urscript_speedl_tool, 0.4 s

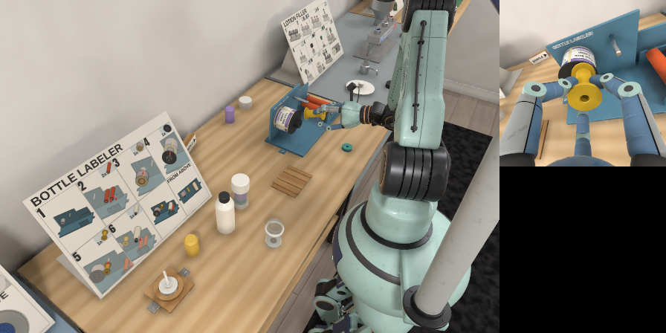R 241 710 1014, -84 30 45, 50 75 44, 18, tips 0 -15 145, 16 9 146, -14 8 145. Base. Camera 844, 1 69 73, 100 -1 0

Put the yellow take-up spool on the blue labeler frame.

speedl(in_tool([0.050, 0.124, 0.025, 0.28, 0.49, 0.02]), a=5)
rq_move(250)
set_thumb([0.000, 0.000, 0.000])
set_index([0.000, 0.000, 0.000])
set_middle([0.000, 0.000, 0.000])
set_base([0.000, 0.000, 0.000])
